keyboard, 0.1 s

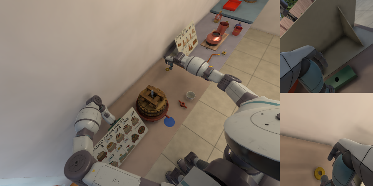R 243 1046 993, -2 100 4, -33 -5 94, 33, tips 23 21 138, 23 95 140, 8 54 93. L -281 1004 355, 10 99 10, -76 1 65, 64, tips 21 -16 153, 30 -100 155, 6 -100 154. Base. Camera 1104, -5 85 53, 100 6 0

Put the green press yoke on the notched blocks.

L> f8 s1
